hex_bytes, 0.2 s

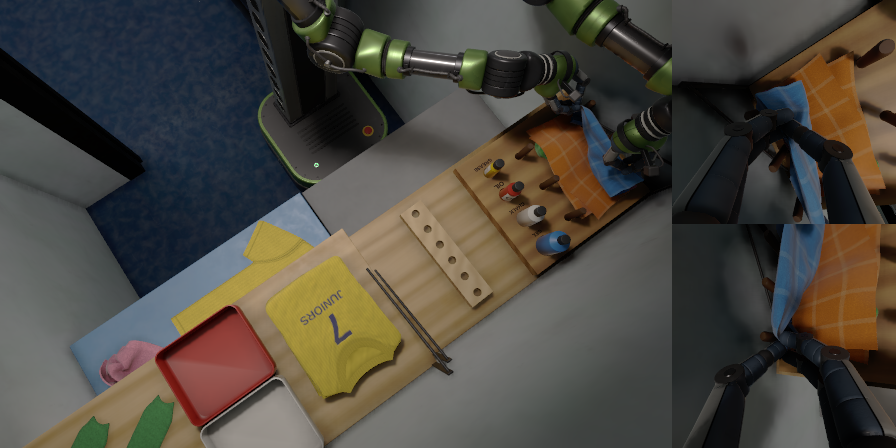R 522 935 452, 68 71 -18, -66 50 -56, 0, tips 0 -7 146, 12 4 147, -12 4 148. L 612 924 303, 33 93 -18, -94 33 -4, 0, tips 0 5 145, 12 1 146, -12 -5 147. Base. Camera 1376, 0 98 19, 100 0 0

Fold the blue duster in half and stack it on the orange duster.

7FA8267F8800800800FFF80080080080080080080080080080D82680F8008087EEFFF800800800800800800800800800800800800
